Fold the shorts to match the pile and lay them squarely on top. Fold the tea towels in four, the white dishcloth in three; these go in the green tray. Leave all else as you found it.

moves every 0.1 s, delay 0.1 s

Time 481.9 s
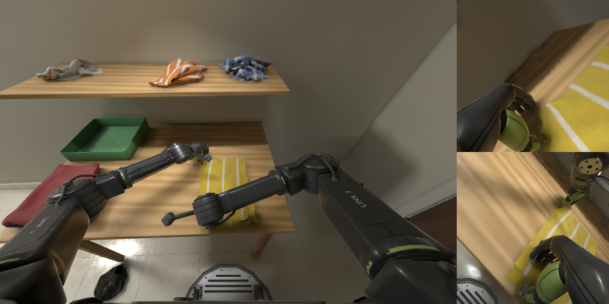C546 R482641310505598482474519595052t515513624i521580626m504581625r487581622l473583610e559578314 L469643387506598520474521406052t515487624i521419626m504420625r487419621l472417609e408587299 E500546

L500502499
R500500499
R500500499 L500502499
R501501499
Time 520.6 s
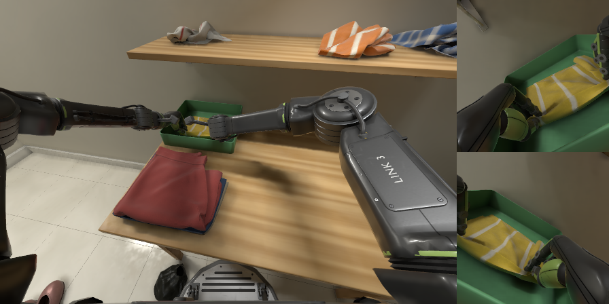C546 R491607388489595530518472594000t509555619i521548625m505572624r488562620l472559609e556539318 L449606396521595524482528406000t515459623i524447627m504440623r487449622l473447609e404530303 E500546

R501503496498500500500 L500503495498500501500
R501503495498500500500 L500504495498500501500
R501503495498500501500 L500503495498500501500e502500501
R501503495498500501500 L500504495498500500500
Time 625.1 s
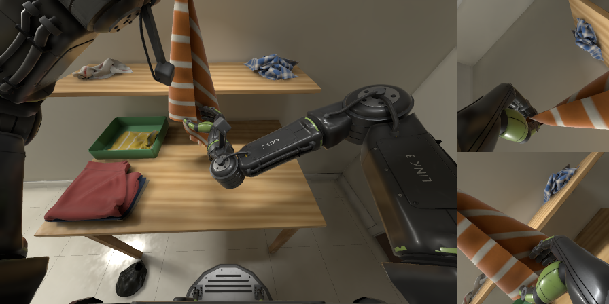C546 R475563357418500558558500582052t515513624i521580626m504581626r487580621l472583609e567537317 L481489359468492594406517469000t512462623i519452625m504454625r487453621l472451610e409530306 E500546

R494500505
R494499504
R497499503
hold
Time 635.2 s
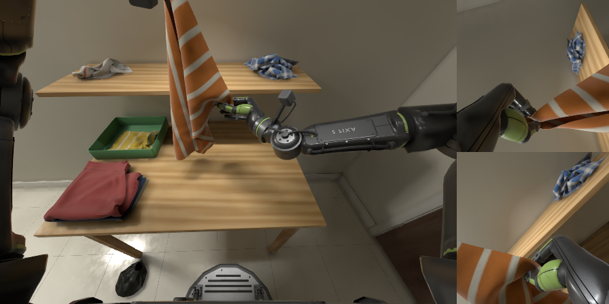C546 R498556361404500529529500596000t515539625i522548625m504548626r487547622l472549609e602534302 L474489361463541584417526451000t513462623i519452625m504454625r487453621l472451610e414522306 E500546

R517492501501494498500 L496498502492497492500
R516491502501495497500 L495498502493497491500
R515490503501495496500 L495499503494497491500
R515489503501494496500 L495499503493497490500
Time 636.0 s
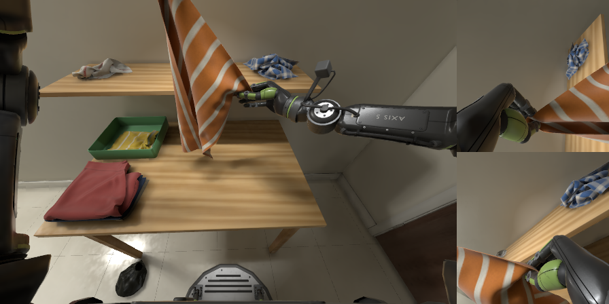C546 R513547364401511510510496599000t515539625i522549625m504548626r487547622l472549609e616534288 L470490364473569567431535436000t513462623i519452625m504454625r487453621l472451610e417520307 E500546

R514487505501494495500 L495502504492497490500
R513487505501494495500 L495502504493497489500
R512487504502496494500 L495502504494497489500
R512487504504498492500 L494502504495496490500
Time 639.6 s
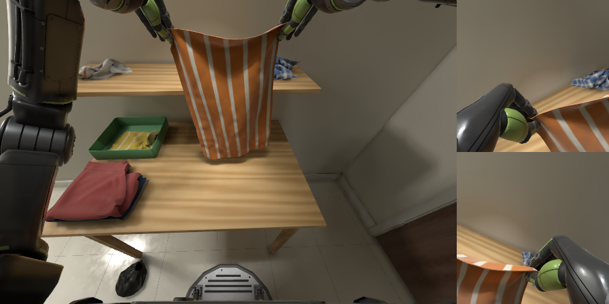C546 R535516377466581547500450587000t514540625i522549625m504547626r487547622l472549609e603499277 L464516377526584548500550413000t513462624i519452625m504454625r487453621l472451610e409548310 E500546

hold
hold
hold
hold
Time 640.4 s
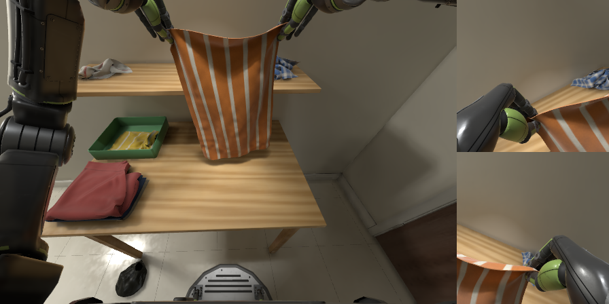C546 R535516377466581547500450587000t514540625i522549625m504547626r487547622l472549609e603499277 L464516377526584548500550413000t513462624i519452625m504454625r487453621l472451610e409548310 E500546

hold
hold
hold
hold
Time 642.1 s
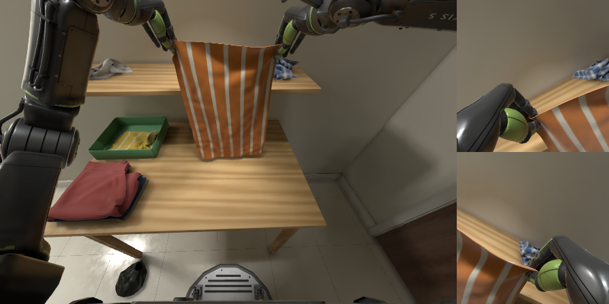C546 R536529381479587545500454589000t514540625i522549625m504547626r487547622l472549609e600501282 L463524381521587544500545411000t513462624i519452625m504454625r487453621l472451610e410551310 E500546

R500515490497500499500 L500516489497500500500
R500515488497500500500 L500516488496500500500
R500514488496500500500 L500515488496500500500
R500514488495500500500 L500514488496500500500
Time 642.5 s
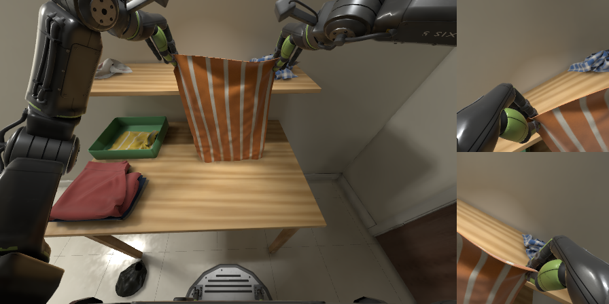C546 R536536377479589541500458591000t514540625i522549625m504547626r487547622l472549609e603503282 L463531377521589540500541409000t513462624i519452625m504454625r487453621l472451610e407555309 E500546

R500514487494500500500 L500514487495500500500
R500514486494500500500 L500513486494500500500
R500513485494500500500 L500513484493500500500
R500513484494500500500 L500513483493500501500
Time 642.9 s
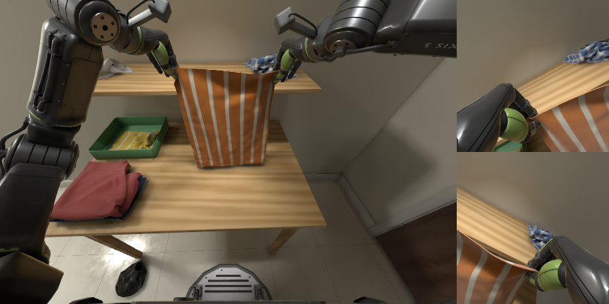C546 R536543371479592533500467594000t514540625i522549625m504548626r487547622l472549609e604504281 L463538371521592533500533406000t513462624i519452625m504454625r487453621l472451610e406558307 E500546

R500513483493500500500e502499496 L500513483494500500500
R500513483493500500500 L499513483494500500500
R500513483493500499500 L499513483493500500500
R500514483493500499500 L500514483493501500500e495502496
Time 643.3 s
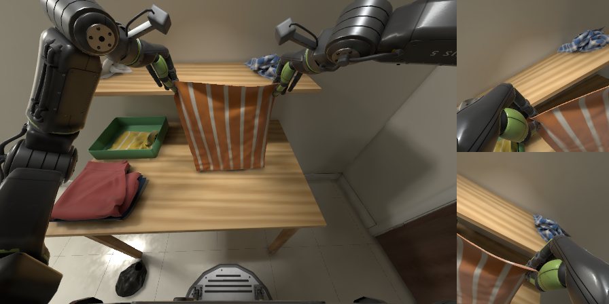C546 R536549364479595523500476597000t514540625i522549625m504548626r487547622l472549609e606504279 L463544364521595524500524403000t513462623i519452625m504453625r487453621l472451610e404560306 E500546

R500514483493500500500 L500514483492501500500e491498494
R500515483492500500500 L500514483492500500500e489494493
R501515482492500500500 L500514482492500500500e489494493
R500514482493500500500 L500513482492500500500e489494493
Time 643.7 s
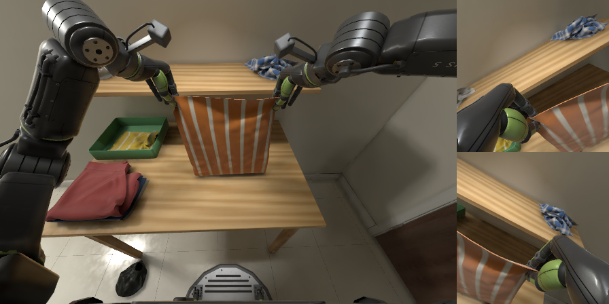C546 R536556357480597514500486599000t514540625i522549625m504548626r487547622l472549609e607504279 L463551357521597514500514401000t513462623i519452625m504453625r487453621l472451610e400560304 E500546

R500513483492500500500 L500513482492500500500e490493493
R500513483492500500500 L500513483492500500500e489493492
R500514483492499500500 L500514483492500500500e491497493
R500514483492500500500 L500514483493500500500e492497493
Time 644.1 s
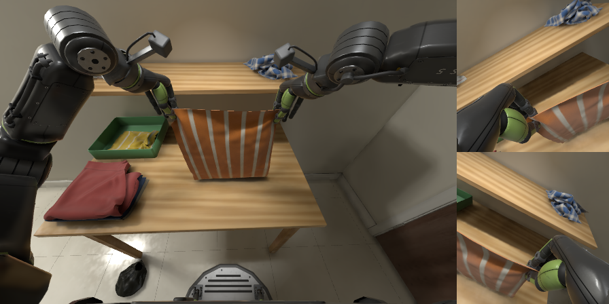C546 R536563348479598501500499600000t514540625i522549625m504548626r487547622l472549609e609506278 L463558348521598501500501400000t513462623i519452625m504453625r487453621l472451610e395556300 E500546

R500514483493500500500e504507503 L500514483493500500500e491497493
R500514483494500500500e507513504 L499513483493500500500e493499494
R501513483494500500500 L500513483493500500500
R501513484494500500500 L500512483494500500500
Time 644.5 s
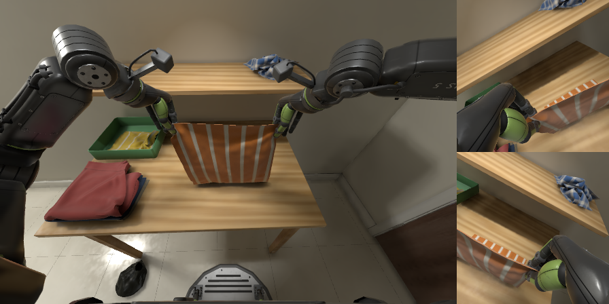C546 R536570341479597491500509600000t514540625i522549625m504548626r487547622l472549609e611510279 L463565341521597491500490400000t513462623i519452625m504453625r487453621l472451610e391556297 E500546

R500513484494500500500 L500513484494501500500
R500513484493500500500 L500513485494501500500e496499495
R500512485494500500500 L500512485494500500500e493494493
R500512485495500500500 L499511485494500500500
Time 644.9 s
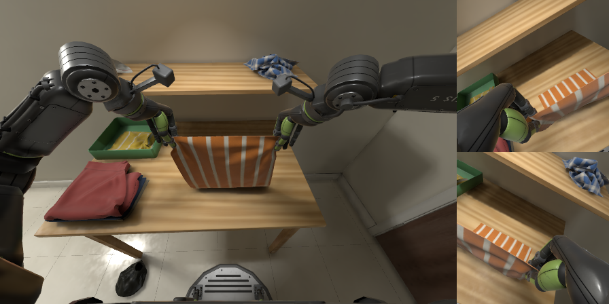C546 R536576334479596482500519598000t514540624i522549625m504548626r487547622l472549609e612511279 L463571334521596482500481402000t513462623i519452625m504453625r487453621l472451610e389556294 E500546

R500512486495500500500 L500511485495500500500
R500512486494500500500 L500511485495500500500
R500511486495500500500 L500511486495500500500
R500510486496500499500 L500511486495500500500
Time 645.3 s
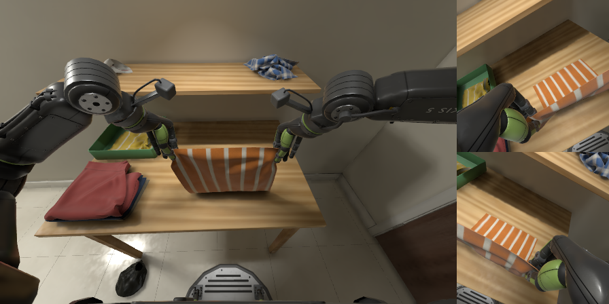C546 R536581327479594474500527596000t514540624i522549625m504548626r487547622l472549609e613513280 L463576327521594474500473404000t513462623i519451625m504453625r487453621l472451610e387558293 E500546

R500510487496500499500 L500510486496500500500
R500510487496500500500 L500510487496500500500
R500510487496500500500 L500510488496500500500
R501510488496500500500e505512503 L500509487496500501500
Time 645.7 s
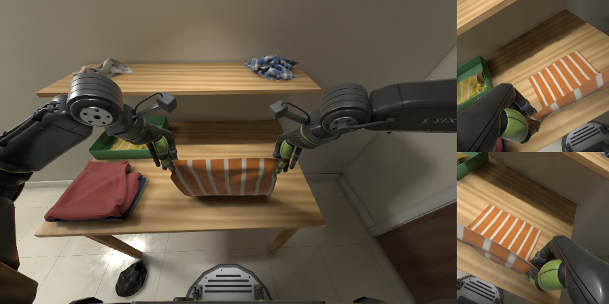C546 R536586322479593468500533595000t514540624i522549625m504548626r487547622l472549609e613515280 L463581322521592468500467406000t513462623i519451625m504453625r487453621l472451610e386560291 E500546

R501509488496500500500e505513503 L500509487496500501500
R500510488496500500500 L500509488496500500500
R500509488496500500500 L500509488496500500500
R500508488496499500500 L500508489496500500500
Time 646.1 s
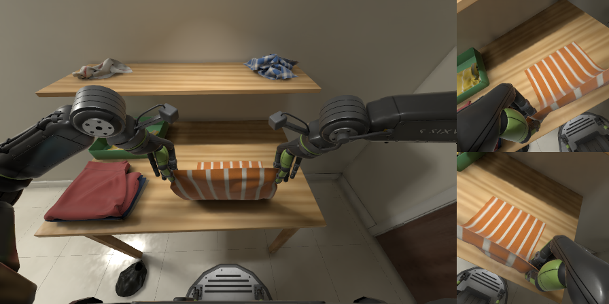C546 R536591316479590463501538592000t514540624i522549625m504548626r487547622l472549609e615518282 L463585316521590462500462408000t513462623i519451625m504453625r487453621l472451610e385562289 E500546

R500505492 L500505493
L500501497
hold
hold
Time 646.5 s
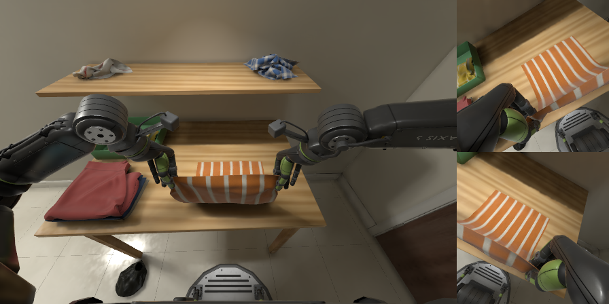C546 R536593314480589460500541591000t514540624i522549625m504548626r487547622l472549609e615519282 L463588314521589460500459409000t513462623i519451625m504453625r487453621l472451610e385562289 E500546

hold
hold
hold
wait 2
R500501504502500500500 L501501504502500500500
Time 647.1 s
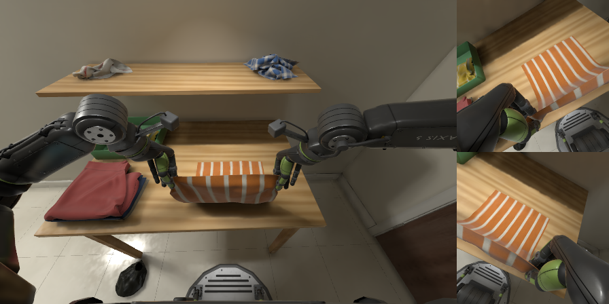C546 R536593314480589460500541591000t514540624i522549625m504548626r487547622l472549609e615519282 L463587314521589460500459409000t513462623i519451625m504453625r487453621l472451610e385562289 E500546

R501504508504500500500 L502504509504500500500
R501506509504500499500 L502506510504500501500
R501505510504500499500 L501506510504500501500
R500505510504500499500 L501506510505500500500
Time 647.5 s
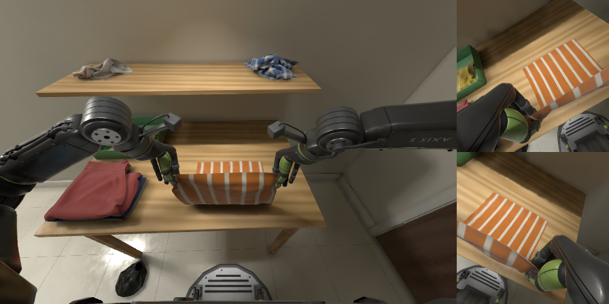C546 R537595318480591465500536593000t514540624i522549625m504548626r487547622l472549609e614520283 L463590318520591464500463407000t513462623i519451625m504453625r487453621l472451610e385564290 E500546

R500506509505500500500 L501507510505501500500
R501506510505500500500e502511505 L501507511505501501500
R501506511505500499500e501511506 L501506511505500501500
R501507511505500499500 L502507511505500501500
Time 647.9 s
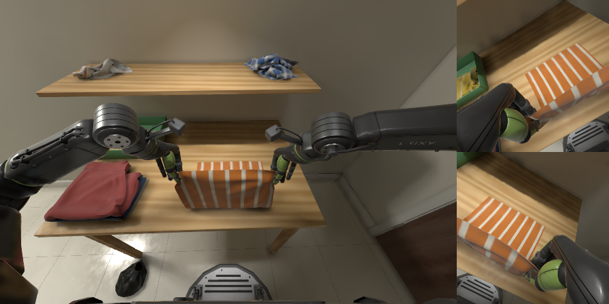C546 R537598323481594471500530595000t514540624i522549625m504548626r487547622l472549609e615524286 L464593324519594471500470404000t513462623i519451625m504453625r487453621l472451610e386566290 E500546

R501507511505500499500 L502508512505500501500
R500507511505500499500 L501508512505500500500
R500508511506500500500 L501509512506500500500
R501508511506500500500 L501510512506500500500
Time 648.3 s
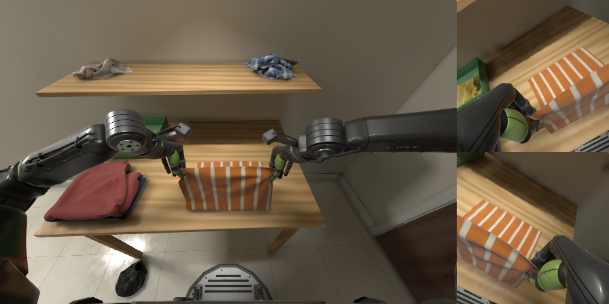C546 R537602329483596478500522597000t514540624i522549625m504548626r487547622l472549609e613525288 L464597330518596478500477403000t513462623i519452625m504453625r487453621l472451610e387568290 E500546

R502508512505500500500 L501509513505500500500
R502509513505500500500 L501510514505500500500
R501510512506500500500 L501511513506500500500
R501509512506500500500 L501511513506499500500
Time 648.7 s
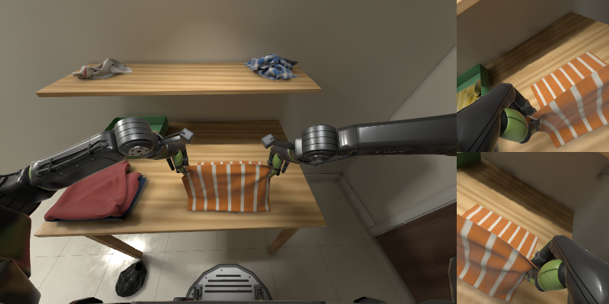C546 R538606335483597486500515599000t514540624i522549625m504548626r487547622l472549609e613529290 L465602336517597485499485401000t513462623i519452625m504453625r487453621l472451610e387571289 E500546

R501509513506500500500 L502511513506499500500
R501510513505500500500 L502511513505500500500e501504500
R501510512505500500500 L501512514505500500500
R501510512506500500500e502518504 L501512514506500500500
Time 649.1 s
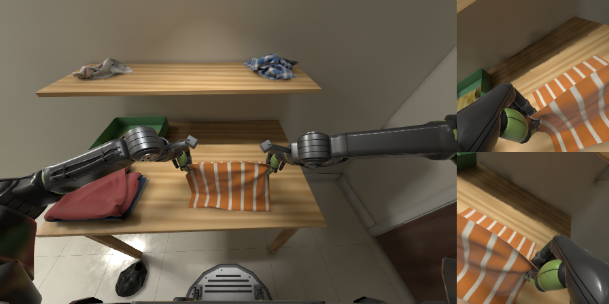C546 R538611341483598493500507600000t514540625i522549625m504548626r487547622l472549609e612533292 L465608343517598493500493400000t513462623i519452625m504453625r487453621l472451610e388573289 E500546

R501511512506500500500 L501513513506500499500
R501511512504500500500 L501512513505500499500
R500511513503500500500 L501513513
R500511512 L501513513502500500500
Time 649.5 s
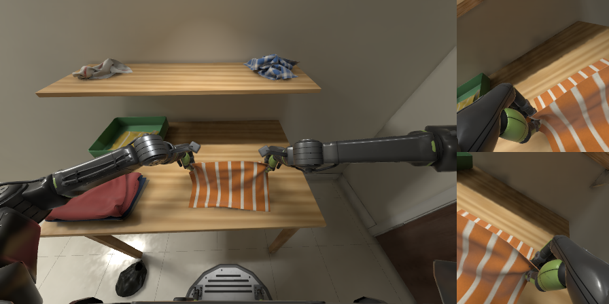C546 R539616347483599500500500600000t514540625i522549625m504548626r487547622l472549609e612539295 L466614350518598500500500400000t513462623i519452625m504453625r487453621l472451610e389577289 E500546

R501511511502500500500 L501513512
R501511511 L501512512502500500500
R501511511502500501500 L500512512
R500510510 L500512510502500500500
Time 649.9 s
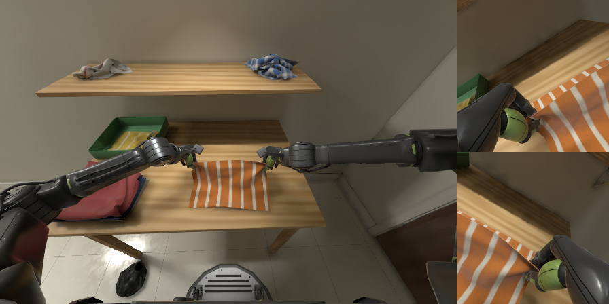C546 R539621352483599502500498600000t514540625i522549625m504548626r487547622l472549609e610542296 L466619355518598502500502400000t513462623i519452625m504453625r487453621l472451610e391579290 E500546

R501511510501500500500 L501512510
R501510510502501500500 L501511510501499500500
R500510509 L500511510
R500509510500500500500 L500510510
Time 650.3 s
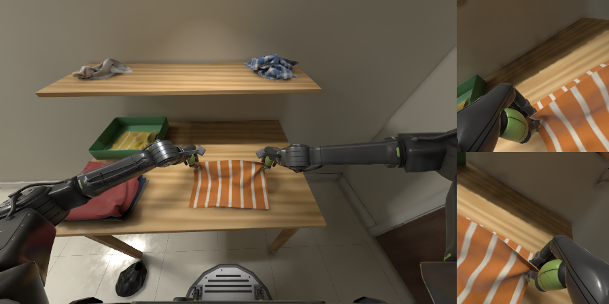C546 R540627358483598505500495600000t514540625i522549625m504548626r487547622l472549609e608546299 L466626361517598504500504400000t513462623i519452625m504453625r487453621l472451610e394583291 E500546

R501509510498500500500 L500510510499500500500
R501508509497500500500 L501510509497500500500
R500508509497500500500 L501509509497500500500
R500508509497500500500 L500509509497500500500
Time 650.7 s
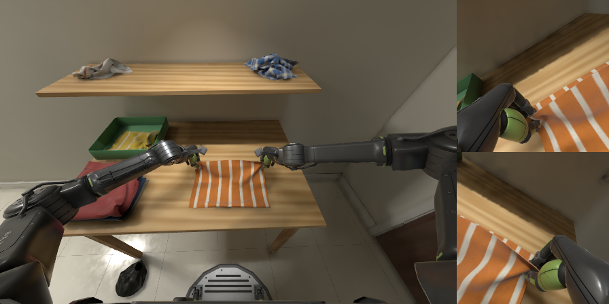C546 R540632362483598501500499600000t514540625i522549625m504548626r487547622l472549609e605547302 L467631365517599501500501400000t513462623i519452625m504453625r487453621l472451610e398584293 E500546

R500508509497500500500 L500509509497500500500
R500507509497500500500 L500508509497500500500e507498507
R500506508497500500500 L501507507
R500503505 L500504504499500500500
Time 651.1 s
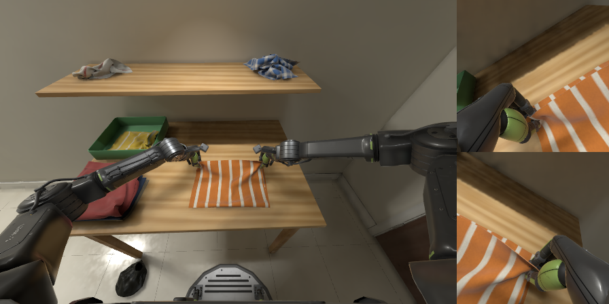C546 R540636366482598496500504600000t514540625i522549625m504548626r487547622l472549609e601548304 L467636369517598496500496400000t513462623i519452625m504453625r487453621l472451610e401584295 E500546

hold
hold
hold
R501499499
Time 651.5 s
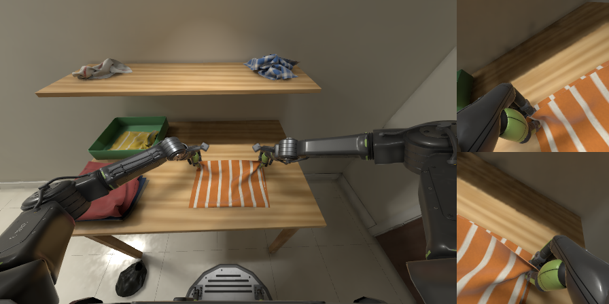C546 R540636367483598495500505600000t514540625i522549625m504548626r487547622l472549609e600548305 L467636370517598495500495400000t513462623i519452625m504453625r487453621l472451610e401584296 E500546

hold
hold
hold
hold
R500502500498500499500 L500502501498500500500
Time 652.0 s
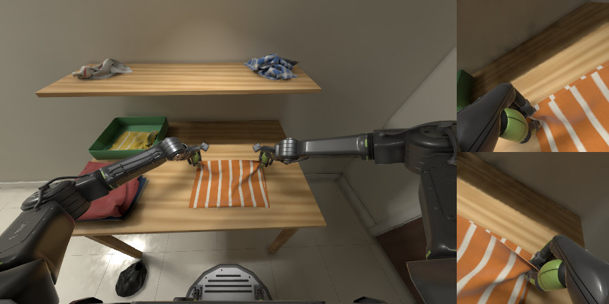C546 R540637367483598495500505600000t514540625i522549625m504548626r487547622l472549609e601548305 L467637370517598495500495400000t513462623i519452625m504453625r487453621l472451610e401584296 E500546

R501505503496500499500 L500505503496500500500
R501506505495500500500e492503505 L501506504495500500500
R500506505495500500500e494507504 L501507505494500501500
R501507505495500499500e494510505 L501507505494500501500
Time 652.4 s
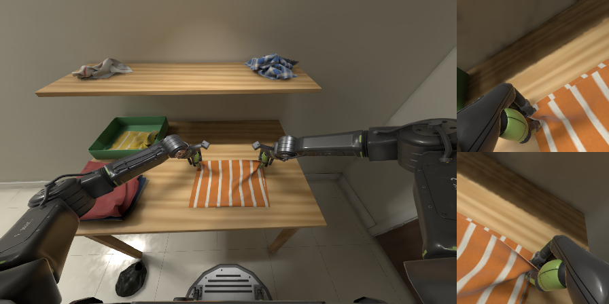C546 R540639369483598488500512599000t514540624i522549625m504548626r487547622l472549609e598549307 L467640372517598487500487401000t513462623i519452625m504453625r487453621l472451610e405584298 E500546

R502507505495500499500e492508505 L500506505495500501500
R501507504495500499500 L500508503495500501500
R500504503496500500500 L500505502496500500500
R500502501 L501502501
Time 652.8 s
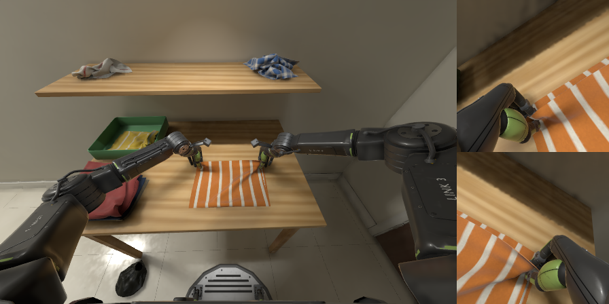C546 R541643371484597480500520598000t514540624i522549625m504548626r487547622l472549609e594552308 L467643373516597480500479402000t513462623i519452625m504453625r487453621l472451610e409584301 E500546

R500500500499500500500
R500499499
hold
L499499499
Rt503521491i498488495m501495497r500502500l499502500 Lt504485495i501510496m500504498r500498501l499499500
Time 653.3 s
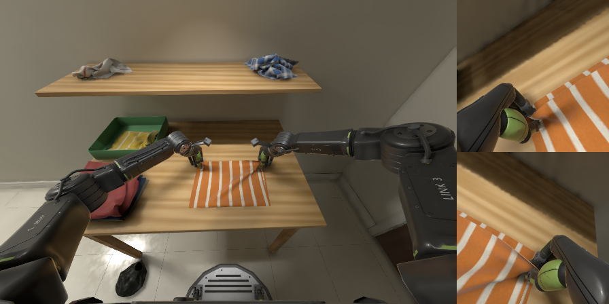C546 R541643371484597479500521598000t514540624i522549625m504548626r487547622l472549609e594552309 L467643374516597480500479402000t513462623i519452625m504453625r487453621l472451610e409584301 E500546

R500498501t502505497i499506501m500509500r500509501l497512502 L500499501t502499499i502495501m499490501r499487503l497491502
R500498503t501481500i500524502m499530502r499525502l498528502 L500498503t502519501i502474502m500476501r498471502l498473502
R500498503t500469500i499531501m500532501r500532500l500530501 L500497503t501529501i500469501m500467500r499470500l501465499
R500497503t500469501i499529499m500527499r501524499l502522499 L500497503t500528501i499471499m501476500r501480499
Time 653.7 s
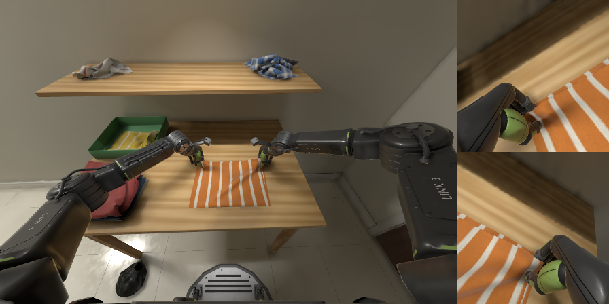C546 R541643372484597479500521598029t515526625i522567628m503572628r487569623l470574612e593552309 L467643375516597479500479402030t515476624i522431627m503432626r486428624l470427612e409584302 E500546

R500497503t500483500i499517498l501511498 L500498503t500515500i499484498m501486499r502491498
R500498503r500507499l502507498 L500498503m500493499r501493499l501496499
R500498502 L500497503i500498500
R500497502 L500497503
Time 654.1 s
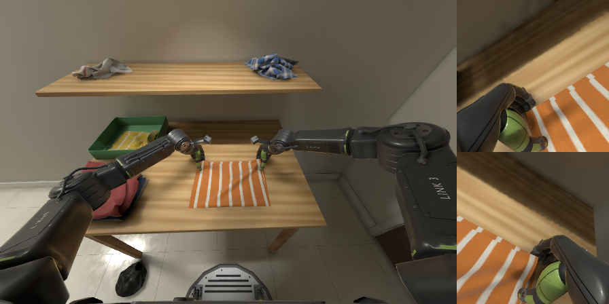C546 R541642374484597479500521598060t515509625i521584626m504585626r488584622l472586609e593552309 L467642377516597479500479402060t515491624i521415625m504416625r487416622l472413609e411584302 E500546

R499497503 L500498503m500499500
R499498503 L500498503
R500498502 L500498503
R500498502 L500498502
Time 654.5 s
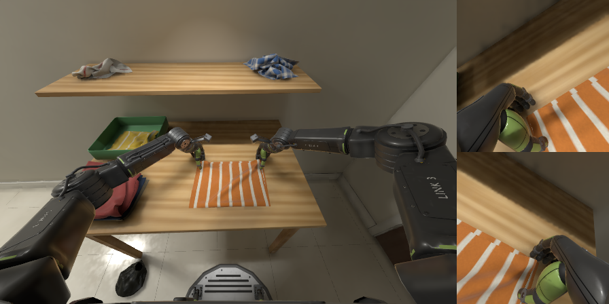C546 R541642376484597479500521598061t515509625i521584626m504585626r487585622l473587609e592553310 L467642378516597479500479402061t515491624i521416626m504416625r487415622l472413609e412583303 E500546

R500498503 L500498502
R500498503 L500498503
R500498503 L500498503
R500498502 L500498502
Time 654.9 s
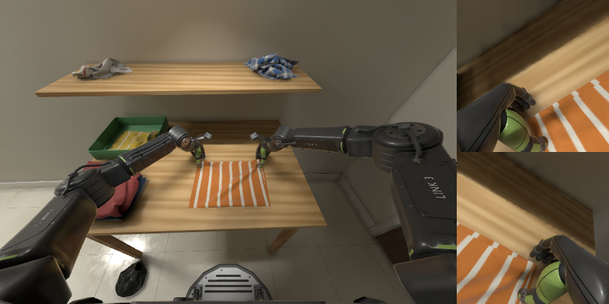C546 R541641377484597479500521598061t515509625i521584626m504585626r487585622l473587609e591553310 L467642380516596479500479402061t515491624i521416626m504416625r487415622l472413609e413583304 E500546

hold
hold
R500489499502501500500 L500489500501501501500
R500480500503503500500 L499480501503503500500
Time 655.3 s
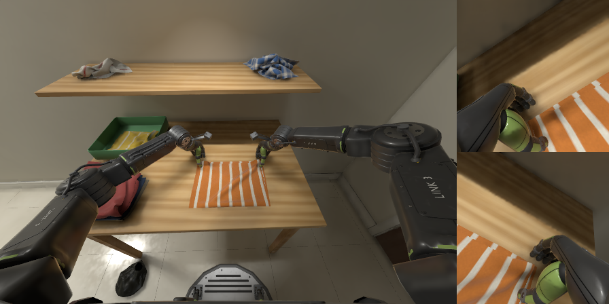C546 R541641378484597479500521598061t515509625i521584626m504585626r487585622l473587609e591553310 L467641380516597479500479402061t515491624i521416626m504416625r487415622l472413609e413583304 E500546

R500478500504504500500 L499477500504504500500
R500480498504505499500 L500480499504505500500
R501480496503508499500 L501481499504508499500
R501482494503511499500 L501482498503511499500e493491499
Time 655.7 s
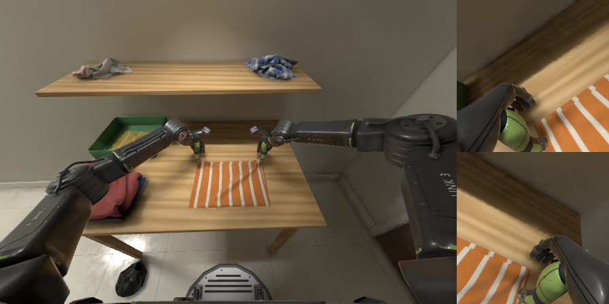C546 R541631378484598487510514598061t515509625i521584626m504585626r487585622l473587609e594546309 L467631381514598484490486401061t515491624i521416626m504416625r487415622l472413609e410579304 E500546

R501484491503512499500 L501482496503512499500
R502483487503513499500 L502482494504513498500
R503484482503513499500 L503483493504514498500
R503485479504513499500 L504484491504514499500
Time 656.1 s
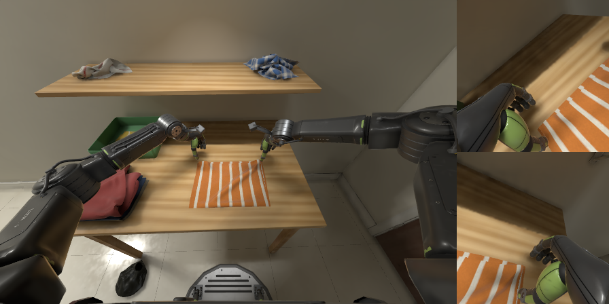C546 R542624373483599496529509595061t515509625i521584626m504585626r487585622l473587609e596541307 L468624379514598487471491405061t515491624i521416626m504416625r487415622l472413609e406577303 E500546

R504488476503513499500 L503487490503513499500
R505490474503512499500 L504489489503512498500
R505492475503511499500e504493496 L504492489503511499500
R504494474502511499500 L504494489503510499500
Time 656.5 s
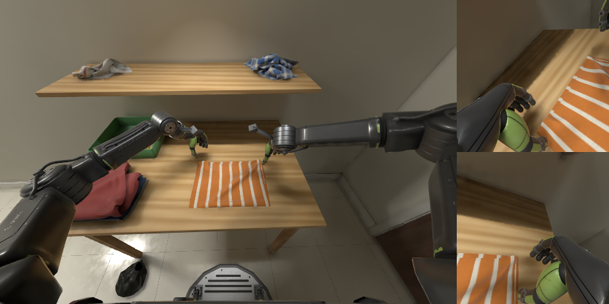C546 R544619363485599505547503588061t515509625i521584626m504585626r487585622l473587609e600538304 L470620375513599489453497412061t515491624i521416626m504416625r487415622l472413609e403576301 E500546

R504496473502510499500 L505496489502510499500
R504498475502509499500 L504497489502509499500
R503499485501505499500 L502498492
hold
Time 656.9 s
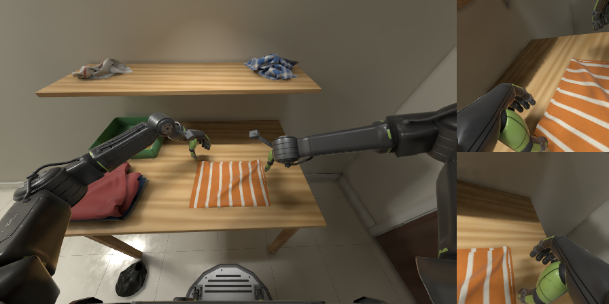C546 R545618354487599510557500582061t515509625i521584626m504585626r487585622l473587609e601537303 L471618371513599491443500418061t515491624i521416626m504416625r487415622l472413609e401577299 E500546

hold
hold
L501499499
R500499498
hold
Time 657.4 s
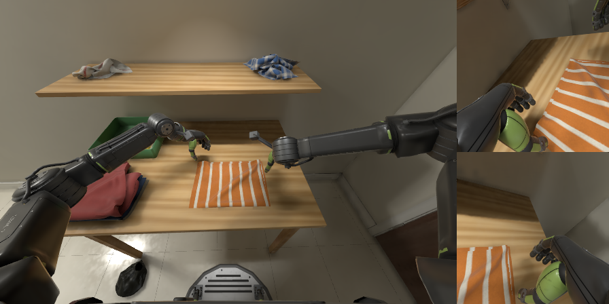C546 R545618354487599509557500582061t515509625i521584626m504585626r487585622l473587609e601537303 L471619371513599491443500418061t515491624i521416626m504416625r487415622l472413609e401577299 E500546

hold
L501499499
hold
hold
